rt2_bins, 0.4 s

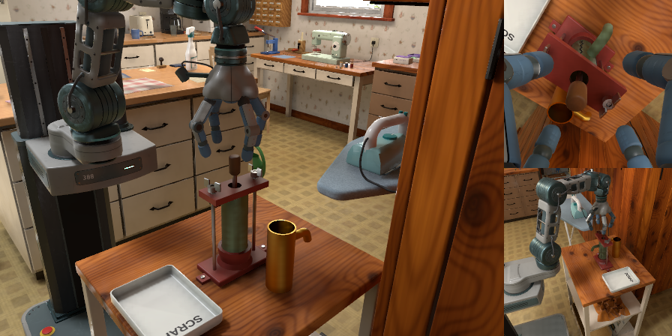R 561 166 283, 0 0 -100, 8 100 0, 94, tips 0 -56 157, 57 0 158, 0 57 157, -57 0 158. Camera 1190 -279 564, -72 57 -40, 62 79 2

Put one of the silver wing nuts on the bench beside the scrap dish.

0 139 94 134 128 127 72 117 128 132 128 123 128 128 128 123 128 133 128 128
